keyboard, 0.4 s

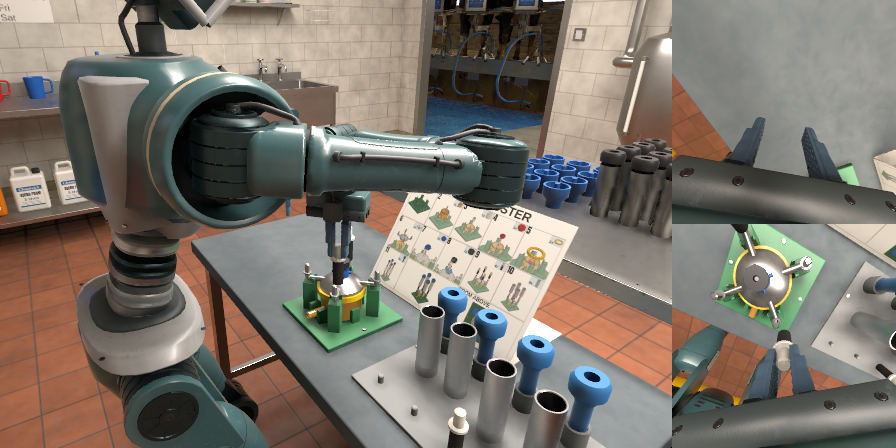R 6 397 779, 0 100 -1, 96 0 -29, 15. L -157 467 1154, 0 100 0, 100 0 -9, 46. Base. Camera 601, 0 40 92, 100 -1 0

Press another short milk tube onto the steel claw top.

R> a46 r13 w74 x15
